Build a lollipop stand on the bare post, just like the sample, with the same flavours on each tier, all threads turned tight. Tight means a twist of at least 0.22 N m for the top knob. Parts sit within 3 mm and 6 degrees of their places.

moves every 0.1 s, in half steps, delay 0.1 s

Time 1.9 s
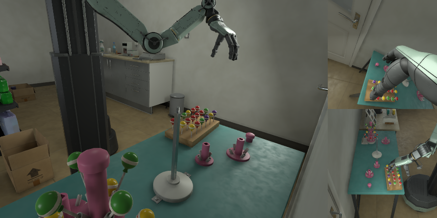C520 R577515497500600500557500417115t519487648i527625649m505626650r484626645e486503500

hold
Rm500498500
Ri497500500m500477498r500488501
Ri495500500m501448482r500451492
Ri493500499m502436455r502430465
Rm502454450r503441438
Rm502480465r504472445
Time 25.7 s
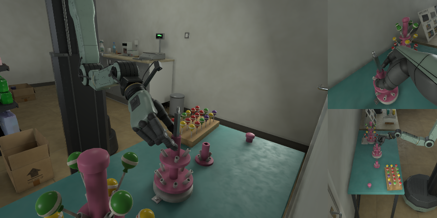C520 R510561363570570489483502401029t519523648i519589650m508552588r486548578e420539467

hold
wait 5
R496496502
R480480503
R463466510
R460470538500498498500
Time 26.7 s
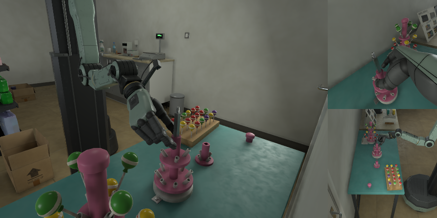C520 R507558363570570489483502401028t519523648i519590650m508552589r486548580e418539468

R470486566498498498500
R508516583
R547540587
R572556580
R580560568498500500500
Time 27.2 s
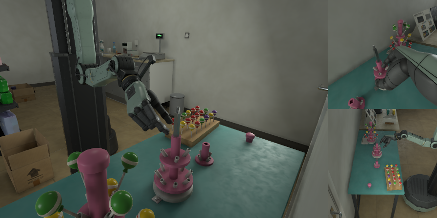C520 R509561383571570489484500401028t519523648i519590650m508552589r486548580e410540479

R581560558
R581556550502502500500
R572550538502502502500
R557542525
R535530514
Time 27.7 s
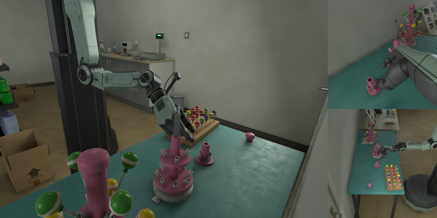C520 R530577397570570487482499402028t519523648i519590650m508552589r486548580e418540475

R520518505502500500500
R506510502
R502502500
hold
hold
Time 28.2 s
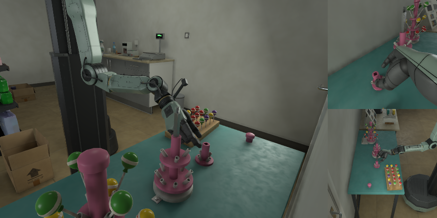C520 R534580398570570487482500402028t519523648i519590650m508552589r486548580e420539474

R500500500
hold
R502502500t500501500i500497500
R512514499t500505500i500494500
R524526495
R528528496498500502500t500504500i501494500
R522524495t500504500i501494500
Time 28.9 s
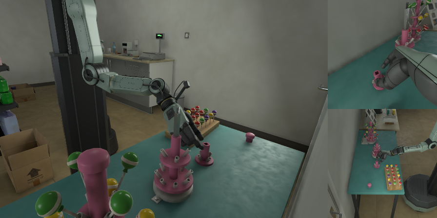C520 R538584397570571487482500402022t519527648i520584650m508552589r486548580e425539473

R512512497i501494500
Rt500504500i500494500
Rt500504500i500494500
Rt500504500i501494500
Rt500504500i501494500
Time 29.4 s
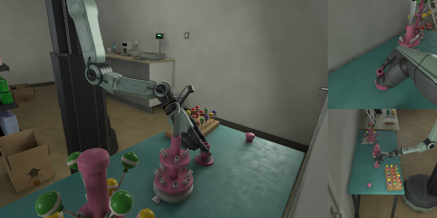C520 R540586397569571487482499402012t520532649i521576651m508552589r486548580e426538472

Rt500502500i501496499
Rt500508498i501491497m500500498r500501498
R500498500t501514496i502486495m500500496r500500496
R500476500t501516496i502485495
R500448498502498498500t502517496i503484495m500500496r500500496
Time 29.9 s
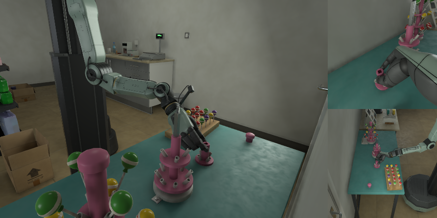C520 R540586397569571487482499402010t519533649i521573650m508552586r486548577e426539472

R494420494502494498500m500500496r500500497
R487402485502488498500m500500496r500500497
R481394477502486496500m500500496r500501497
R476392469502484496500
R472392464500484498500m500500496r500501497
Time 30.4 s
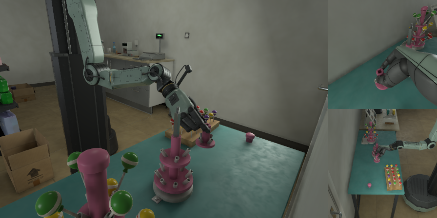C520 R537561393572569495491502400010t519534649i522573650m508552580r486549572e424539471

R468396460500484498500
R464398456500484498500m500501497r500501497
R461400452500486500500
R455408447498486500500
R451414441498484500500m500501499r500502499
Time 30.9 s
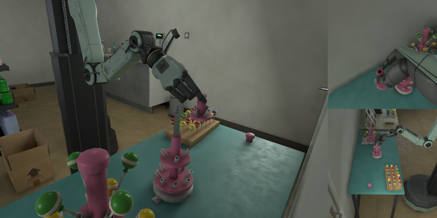C520 R527532382572569505505502400010t519534649i522573650m508553576r486550568e428537461

R447424437498484502500
R445438435498486504500
R449462441498488504500
R457486452498492502500
R474506471500494502500
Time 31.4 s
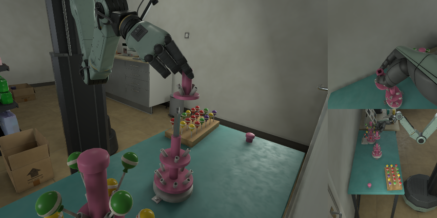C520 R513516365570570513519500402011t519534649i522573650m508554575r486552567e429532445

R489512487
R498510496
R500506500t503516496i501485495
R500502500
hold
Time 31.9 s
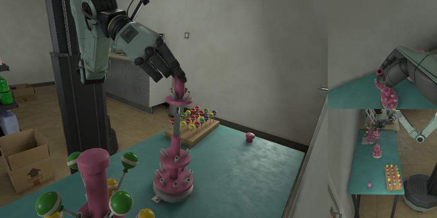C520 R510519363569571515521500402011t520534649i522573650m508554575r486552567e429532444

hold
hold
R500514498498496500500
R500530496496494500500
R498538498498496500500
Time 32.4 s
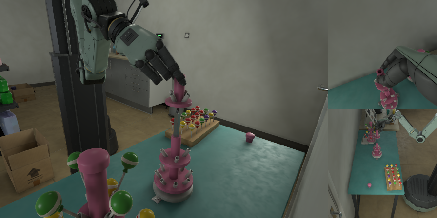C520 R510522362568571516523499403011t520534649i521573650m508554575r486552567e428533445

R498540500
R500546500
R502552500
R500558500
R500558502
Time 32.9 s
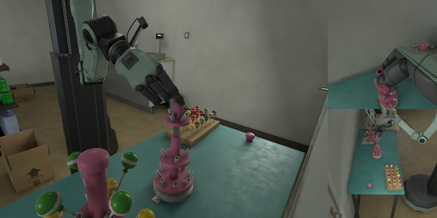C520 R510536362568571516524499403011t520534649i521573650m508554575r486552567e425535451

R500544500
R498530500
hold
R500502500
hold
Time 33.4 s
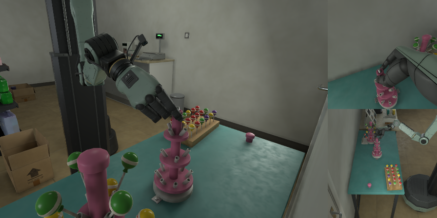C520 R510543362568571516524499403011t520534649i521573650m508554575r486552567e424536453

hold
R500500500t501508498i501492498
R500502500t500501500i500499500
Rt500499500i500501500
hold
Rt500499500i500501500
hold
Rt500495500i499505500m500500501r500500501
R496496500t500492499i499510499m500500502r500498505
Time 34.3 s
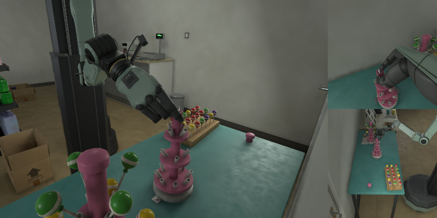C520 R510543362568571516524499403016t520530649i521576651m508554576r486552567e424536453

R482480497t500490499i499512499m500498508r500499506
R470462496498498500500t499490500i499512500m500496508r500499506
R487450511492488504500t500492500i500510500m500498509r500499506
R520450533486480507500t500496500i500506500m499501507r500498505
R557474557481474511500t500499500r500498505
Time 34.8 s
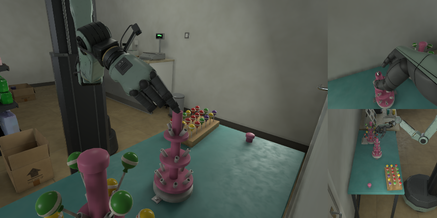C520 R508533365565574516531493405036t520517648i520593650m508552587r486550577e424535451

R582502573479470515500t500501500
R588522577479472515500m500500501
R582536577483474515500
R574550576487476515500
R568560572489480515500
